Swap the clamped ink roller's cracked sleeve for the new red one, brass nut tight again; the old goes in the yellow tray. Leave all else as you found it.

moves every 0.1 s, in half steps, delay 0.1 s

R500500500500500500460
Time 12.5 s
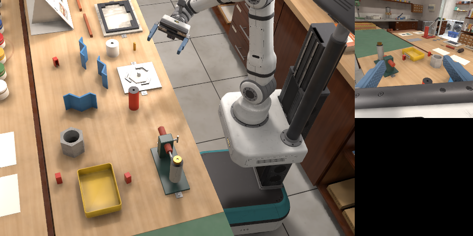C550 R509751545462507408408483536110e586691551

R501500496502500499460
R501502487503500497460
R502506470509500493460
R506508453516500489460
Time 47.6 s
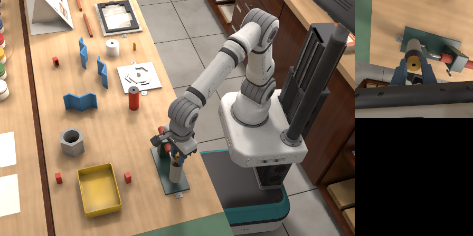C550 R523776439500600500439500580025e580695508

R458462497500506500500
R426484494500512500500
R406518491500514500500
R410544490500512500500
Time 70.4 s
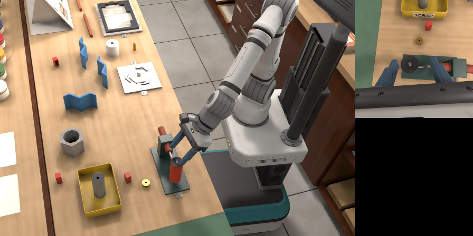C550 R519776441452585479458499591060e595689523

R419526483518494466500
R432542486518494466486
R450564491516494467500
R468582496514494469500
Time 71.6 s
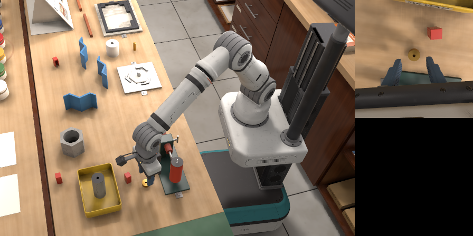C550 R498803437500600500449500586046e560708495

R500508500500500500492
R500522500
R500538500
R500546500
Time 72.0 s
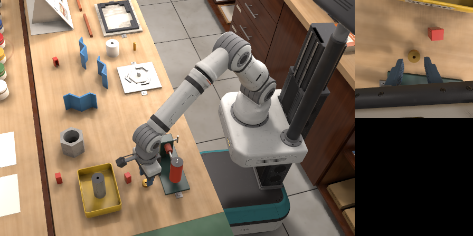C550 R498807437500600500449500586038e559709494

R500540500
R500528500
R500512500
hold
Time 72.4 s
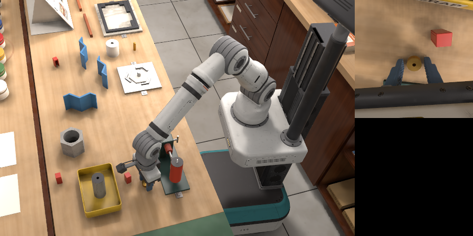C550 R498814437500600500449500586038e558711492

hold
R500500500500500500462
hold
hold
hold
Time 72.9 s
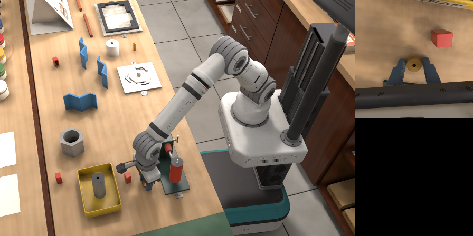C550 R498814437500600500449500586029e557711492

hold
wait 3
R500490500
R500478500
R500456500
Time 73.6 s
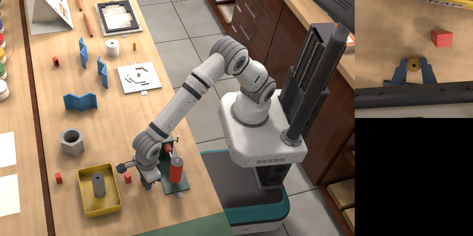C550 R498813437500600500449500586025e558711492

R500438500
R501420502
R502408501
R504400501
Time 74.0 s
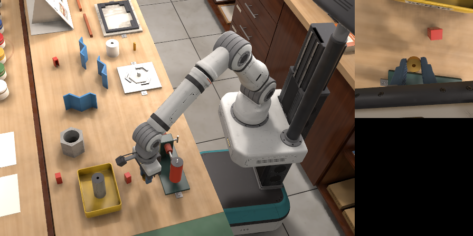C550 R498801437500600500449500586025e561708495

R508400500
R525408501500496500500
R547420506500494500500
R573446509500490500500
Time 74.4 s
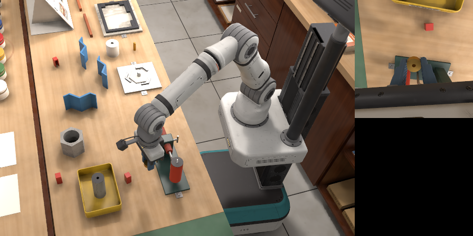C550 R500781437500600500448500585025e566703499

R588474509501488498500
R583492508501488498500
R568500506500490500500
R545508504500494500500
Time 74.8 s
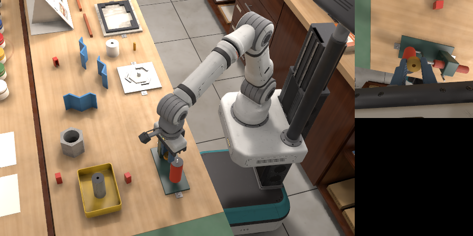C550 R517773439500600500442500581025e577696506

R521512502
R506510500
hold
hold
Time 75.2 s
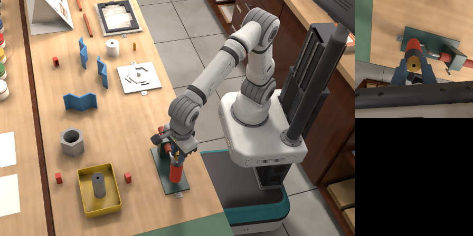C550 R523775439500600500439500580025e581695508

hold
R498504499
R498510499
R498514501
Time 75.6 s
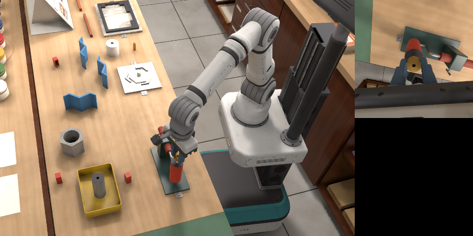C550 R523776439500600500439500580025e581695508

R500514500
R500512500
R500512500
R500508500
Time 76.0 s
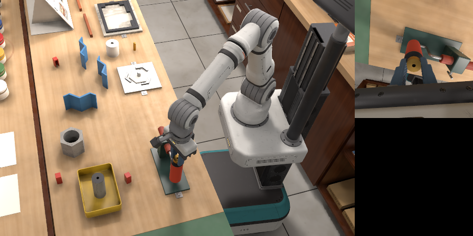C550 R523779439500600500439500580025e580695507

hold
hold
R500502500500546500500
R500502500500592500500
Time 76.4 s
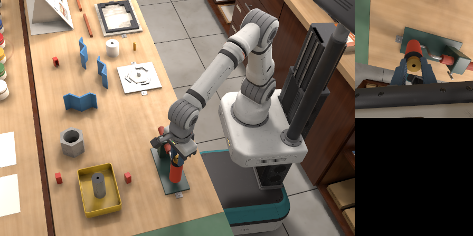C550 R523779439500600500442500581025e580695507

R500502500500612500500
R500502500500614500500
R499502498500616500500
R499502498500616500500
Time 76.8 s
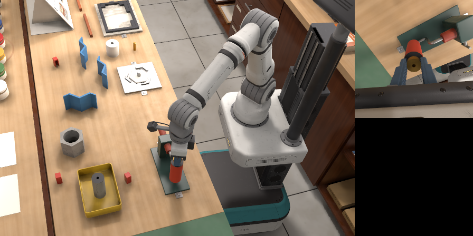C550 R523779439500600500518500598025e580695507

R499502498500616500500
R499502498500616500500
R499502498500616500500
R499502498500616500500
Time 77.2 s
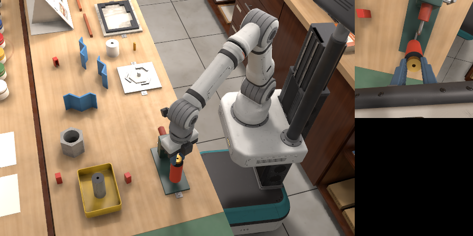C550 R523779440500600500585500552025e580695507

R499502498500616500500
R499502498500616500500
R499502498500614500500
R499500498500614500500
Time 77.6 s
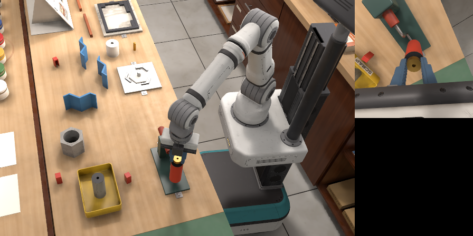C550 R523779440500600500596500472025e580695507

R498500499500616500500
R498500499500616500500
R498500501500616500500
R498500501500616500500
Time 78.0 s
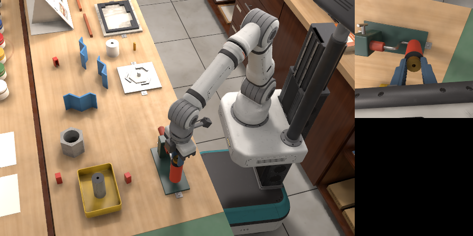C550 R523779439500600500544500410025e580695507

R498500501500616500500
R498500501500616500500
R498500501500616500500
R498500501500616500500
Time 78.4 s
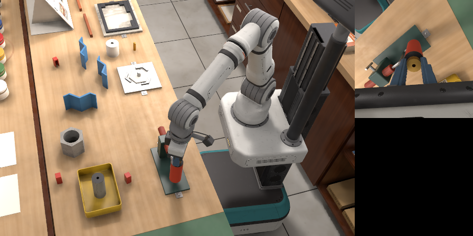C550 R523779439500600500453500412025e580695507

R498500501500616500500
R498500501500614500500
R499500502500614500500
R499500502500616500500
